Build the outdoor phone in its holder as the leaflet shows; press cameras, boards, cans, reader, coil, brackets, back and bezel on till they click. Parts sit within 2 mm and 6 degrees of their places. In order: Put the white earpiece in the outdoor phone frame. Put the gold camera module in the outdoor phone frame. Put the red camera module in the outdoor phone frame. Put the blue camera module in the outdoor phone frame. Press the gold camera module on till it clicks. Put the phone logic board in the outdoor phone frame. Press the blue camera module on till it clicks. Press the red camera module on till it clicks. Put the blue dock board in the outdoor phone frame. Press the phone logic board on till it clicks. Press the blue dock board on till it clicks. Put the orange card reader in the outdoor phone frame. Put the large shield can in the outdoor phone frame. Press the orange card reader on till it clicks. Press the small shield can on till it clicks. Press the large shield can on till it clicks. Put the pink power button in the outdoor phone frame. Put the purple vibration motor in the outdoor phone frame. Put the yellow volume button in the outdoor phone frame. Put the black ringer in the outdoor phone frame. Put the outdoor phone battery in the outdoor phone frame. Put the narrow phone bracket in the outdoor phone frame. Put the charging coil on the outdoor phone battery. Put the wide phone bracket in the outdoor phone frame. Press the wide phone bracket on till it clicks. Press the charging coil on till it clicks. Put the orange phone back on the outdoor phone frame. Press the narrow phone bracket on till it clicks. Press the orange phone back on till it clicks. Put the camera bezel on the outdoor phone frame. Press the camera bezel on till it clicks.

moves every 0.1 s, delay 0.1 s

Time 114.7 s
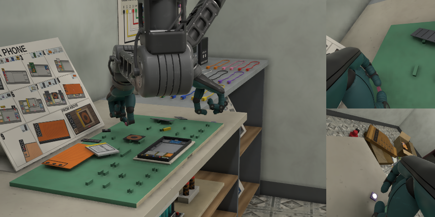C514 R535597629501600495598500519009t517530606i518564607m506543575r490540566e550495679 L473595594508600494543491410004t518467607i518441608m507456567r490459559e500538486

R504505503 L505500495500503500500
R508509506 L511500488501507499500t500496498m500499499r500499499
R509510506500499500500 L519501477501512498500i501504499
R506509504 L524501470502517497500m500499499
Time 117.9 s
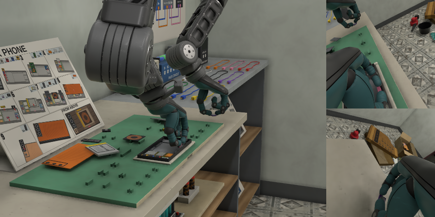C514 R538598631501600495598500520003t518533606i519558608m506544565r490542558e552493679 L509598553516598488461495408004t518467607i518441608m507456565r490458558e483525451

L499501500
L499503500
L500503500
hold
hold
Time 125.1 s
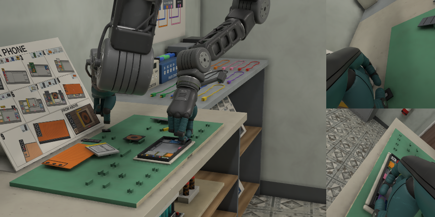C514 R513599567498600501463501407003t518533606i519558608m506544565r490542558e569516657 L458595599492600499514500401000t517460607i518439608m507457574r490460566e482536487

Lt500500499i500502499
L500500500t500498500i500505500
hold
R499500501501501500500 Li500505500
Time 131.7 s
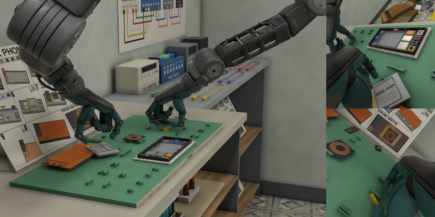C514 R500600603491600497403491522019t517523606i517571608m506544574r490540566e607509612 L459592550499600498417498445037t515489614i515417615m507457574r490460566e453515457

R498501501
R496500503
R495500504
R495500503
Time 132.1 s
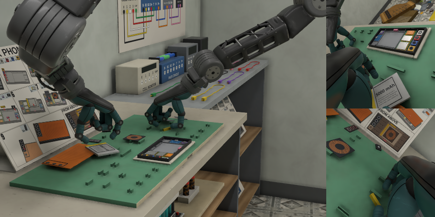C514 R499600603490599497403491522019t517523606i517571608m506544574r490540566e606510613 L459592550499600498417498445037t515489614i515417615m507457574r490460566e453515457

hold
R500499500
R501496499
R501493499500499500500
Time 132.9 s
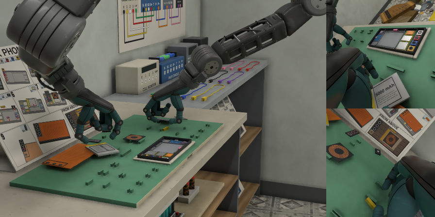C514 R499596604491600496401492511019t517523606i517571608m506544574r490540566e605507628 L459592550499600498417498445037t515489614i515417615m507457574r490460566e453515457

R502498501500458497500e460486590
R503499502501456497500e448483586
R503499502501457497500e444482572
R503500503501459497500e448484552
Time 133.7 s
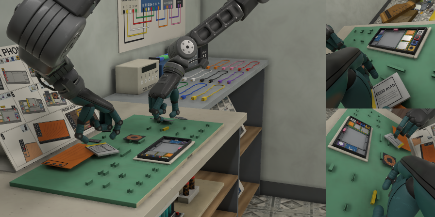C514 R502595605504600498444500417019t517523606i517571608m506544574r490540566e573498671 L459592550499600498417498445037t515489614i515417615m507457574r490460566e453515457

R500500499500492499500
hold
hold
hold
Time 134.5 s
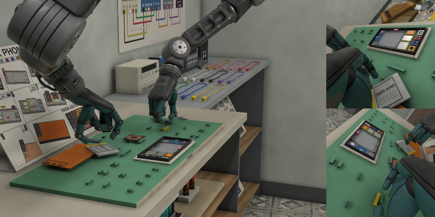C514 R501597602505600498450501414019t517523606i517571608m506544574r490540566e572503668 L459592550499600498417498445037t515489614i515417615m507457574r490460566e453515457

R498507498
R499507499
R500506500
R500504500
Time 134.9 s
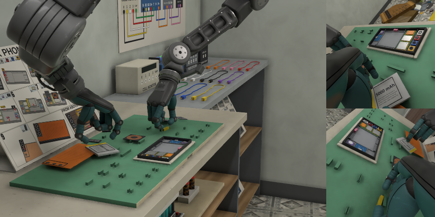C514 R501600601505600498448501415019t517523606i517571608m506544574r490540566e571505667 L459592550499600498417498445037t515489614i515417615m507457574r490460566e453515457

R499502498
R498501495
R498501494
R498501493t499499502
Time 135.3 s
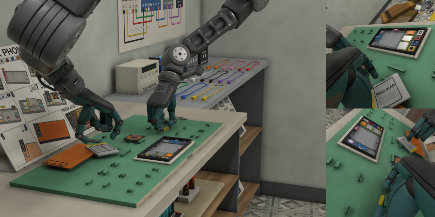C514 R500600600505600498448501415019t517523605i517571608m506544574r490540566e571506666 L459592550499600498417498445037t515489614i515417615m507457574r490460566e453515457

hold
hold
R501502501
R502502503
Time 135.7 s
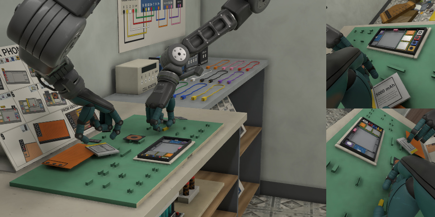C514 R500600599505600498448501415020t516523606i517571608m506544574r490540566e571507666 L459592550499600498417498445037t515489614i515417615m507457574r490460566e453515457

R502502504t500499501
hold
Rt500498502
Rt501498502
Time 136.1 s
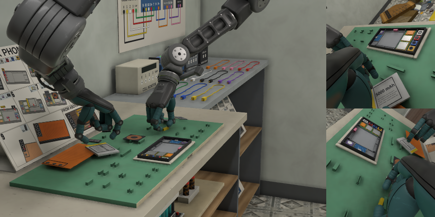C514 R500600599505600498448501415019t516524606i517571608m506544574r490540566e571506666 L459592550499600498417498445037t515489614i515417615m507457574r490460566e453515457

R501502500t501497502
hold
hold
R502499500t500494501i500503500
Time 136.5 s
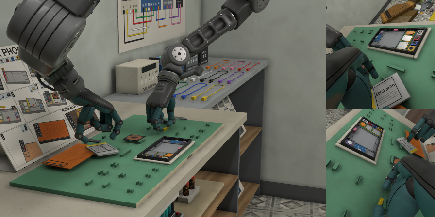C514 R500600599505600498448501415019t517524606i517571608m506544574r490540566e571506666 L459592550499600498417498445037t515489614i515417615m507457574r490460566e453515457

R502497501t500493501
R502496503
R501496504t500500499
R501499504
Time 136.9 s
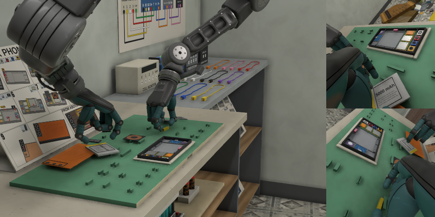C514 R501599600505600498448501415027t517517607i517574608m506544574r490540566e572504667 L459592550499600498417498445037t515489614i515417615m507457574r490460566e453515457

R501501503t500502499
R501504502
R501505501
R500505500
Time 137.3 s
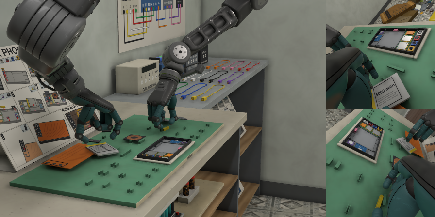C514 R501600601505600498448501415025t517519606i517574608m506544574r490540566e571504667 L459592550499600498417498445037t515489614i515417615m507457574r490460566e453515457

R500503499
R499501496
R498500494
R497500492
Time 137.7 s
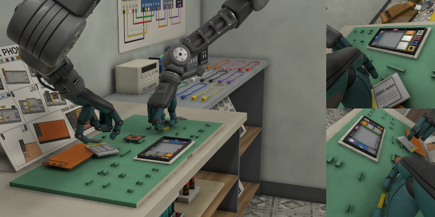C514 R501601600505600498448501415025t517519606i517574608m506544574r490540566e571506666 L459592550499600498417498445037t515489614i515417615m507457574r490460566e453515457

R496500492
hold
hold
R501500503
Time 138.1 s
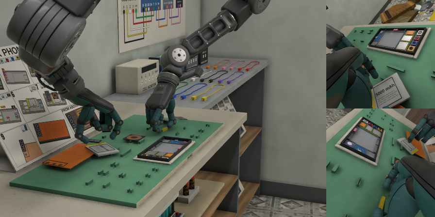C514 R500601598505600498448501415025t517519606i517574608m506544574r490540566e571507665 L459592550499600498417498445037t515489614i515417615m507457574r490460566e453515457

R502500506
hold
R501500502
hold
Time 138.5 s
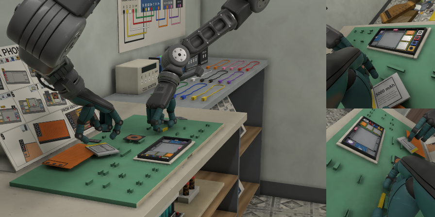C514 R500601600505600498448501415025t517519606i517574608m506544574r490540566e571506666 L459592550499600498417498445037t515489614i515417615m507457574r490460566e453515457

hold
R500500500500499500500t500504500i501495500
R500500501
Ri500495500
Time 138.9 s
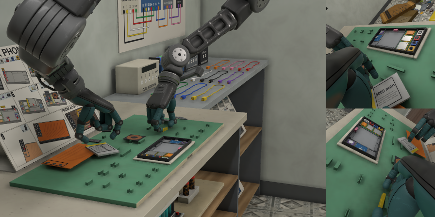C514 R500601600505600498449501414020t517522606i517571608m506544574r490540566e571506666 L459592550499600498417498445037t515489614i515417615m507457574r490460566e453515457

Rt500502500i500495500
Rt500503500i500495500
Rt500503500i501495500
Rt500503500i500495500
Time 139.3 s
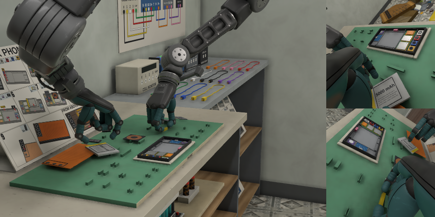C514 R500601600505600498449501414015t517525606i517566608m506544574r490540566e571506666 L459592550499600498417498445037t515489614i515417615m507457574r490460566e453515457

Ri500495500
Rt500501499i500498499m500500499
Rt500502499i501497498m500500497r500500497
R500499500
R500495500m500500497r500500497
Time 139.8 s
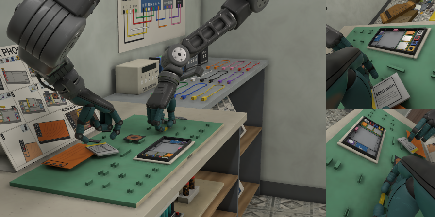C514 R500601600505600498449501414013t517526607i518564608m506544572r490540564e571506666 L459592550499600498417498445037t515489614i515417615m507457574r490460566e453515457

R500490500m500500497r500500497
R500487500
R500489500m500500497r500501497
R500492500
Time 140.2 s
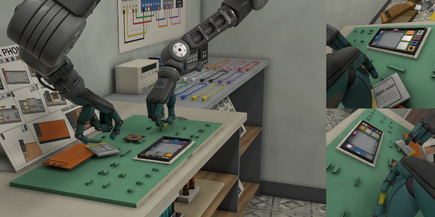C514 R500596600505600498449501414013t517526607i518564608m506544569r490541560e571504668 L459592550499600498417498445037t515489614i515417615m507457574r490460566e453515457

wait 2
R500500500
hold
R500499499
R499498496500499500500
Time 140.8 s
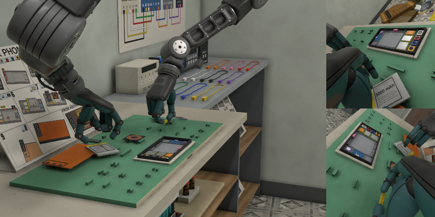C514 R500595600505600498449501414013t517526607i518564608m506544567r490541559e572503668 L459592550499600498417498445037t515489614i515417615m507457574r490460566e453515457

R498496491
R497497483499498499500
R496499474499498499500
R494500465499497498500e496525479
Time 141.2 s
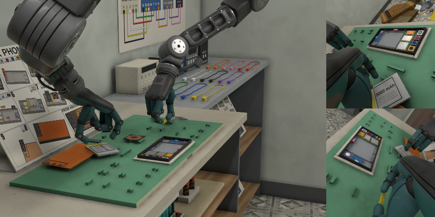C514 R499594593506600498451501413013t517526607i518564608m506544567r490541559e570507665 L459592550499600498417498445037t515489614i515417615m507457574r490460566e453515457

R494500459499497498500e494529474
R493500453499496498500e490531470
R492500451499496497500
R491499452499496497500
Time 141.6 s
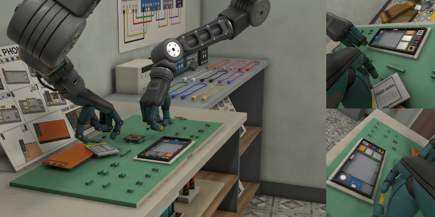C514 R497594577509600497455501411013t517526607i518564608m506544567r490541559e568517657 L459592550499600498417498445037t515489614i515417615m507457574r490460566e453515457

R492500457499497498500
R494503465499497498500
R496506472
R497508482499498499500
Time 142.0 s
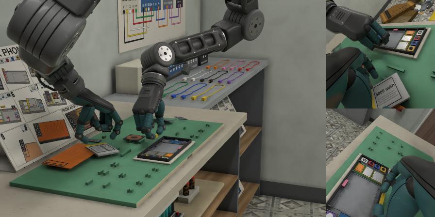C514 R494595559513599496459502409013t517526607i518564608m506544567r490541559e560528642 L459592550499600497417498445037t515489614i515417615m507457574r490460566e453515457

R499509491
R500507498
R500504500
hold
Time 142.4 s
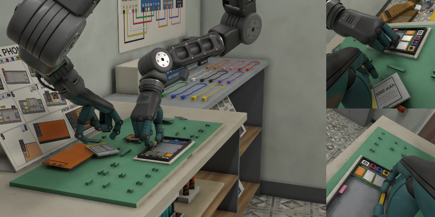C514 R494598557513599496460501408013t517526607i518564608m506544567r490541559e559529640 L459592550499600498417498445037t515489614i515417615m507457574r490460566e453515457

hold
R500500500
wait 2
R500501500499500498500
R500503500498500497500
hold
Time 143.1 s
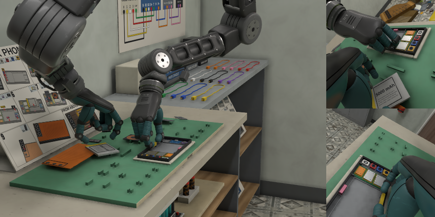C514 R494599557515599495460501408013t517526607i518564608m506544567r490541559e558530640 L459592550499600498417498445037t515489614i515417615m507457574r490460566e453515457

R499501500499499499500
hold
R499501500500500500500
R500500500
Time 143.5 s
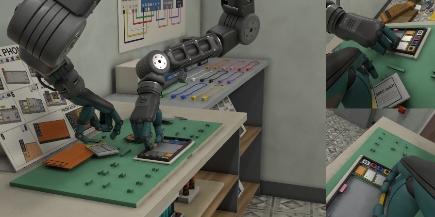C514 R493599557516598494461501408013t517526607i518564608m506544567r490541559e558530640 L459592550499600498417498445037t515489614i515417615m507457574r490460566e453515457

hold
hold
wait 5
Rt500501499i500499499
Rt500499500i500499500
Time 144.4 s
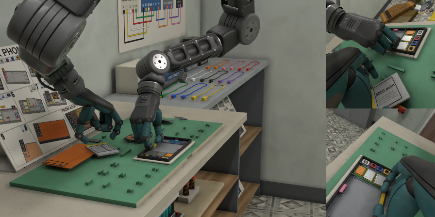C514 R493599557516598494461501408013t517526607i518564608m506544567r490541559e558530640 L459592550499600498417498445037t515489614i515417615m507457574r490460566e453515457

Rt500498500i500502500
Rt500497500i500503500
Rt500499500i500505500m500500501r500500501
Rt500501500i499503500m500500504r500499504
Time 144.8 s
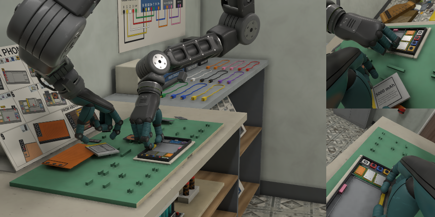C514 R493599557516598494461501408017t517523607i518567608m506544567r490541559e558530640 L459592550499600498417498445037t515489614i515417615m507457574r490460566e453515457

R500499500m500500505r500499505
R501496500m500500505r500499505
R501489504
R500481510m500500502
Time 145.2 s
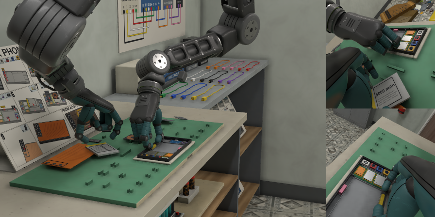C514 R494598557516598494461501408016t517525607i517569608m506544573r490540565e558529641 L459592550499600498417498445037t515489614i515417615m507457574r490460566e453515457

R500481512
R500488508
hold
hold
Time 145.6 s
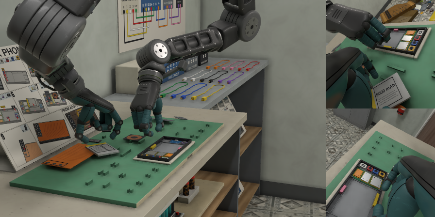C514 R494592560516598494461501408016t517525607i517569608m506544574r490540565e559527645 L459592550499600498417498445037t515489614i515417615m507457574r490460566e453515457

hold
hold
R495500506500498500500t500502499i500498499 L501499499500495500500t502490493i502510493
R489500513501495501500t500504499i501496499m500500498r500500498 L502498497500488500500t500498500i500503500r500500499
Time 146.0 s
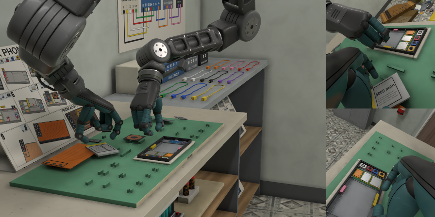C514 R493592561516598494462500408016t517525607i517568608m506544574r490540565e558527645 L459592550499600498418498443033t515486612i515420613m507457574r490460566e454515456

R481501522501492502500t500501499i500498499m499500500r500500501 L503498495500478499500t500500497i500501495r499500500
R475501527501489502500t500503499i500497499m500500498r500500499 L504498494500470499500t500500497i500500497r500500501
R470501534501487502500t500499500i500499500m500500501r500500501 L505498493500464499500t501498495r500500501
R467501537501485503500t500501500i500497500m500500499r500500499e473495511 L505497492500461499500t501497497i501503499
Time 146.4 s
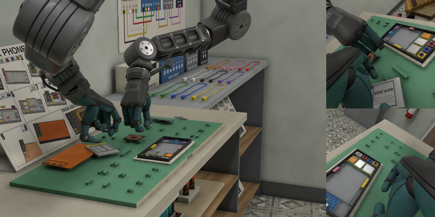C514 R483592572514599497475501403011t517528606i518565607m506543573r490540565e549525650 L461591547501600497447499415029t516484608i516423608m507457574r490460566e460513446

R467501539501485503500t500500501i500501501m500500502r500500501 L505497492500463498500t501497499i501504500
R467501537500485503500 L506498493501468498500t500498499i500501499r500500499
R466501539500485503500 L504498496501476499500t500495499i500503499m500500498r500500498
R467501538500485503500 L502499498500484500500t500500499m499500500r500500499
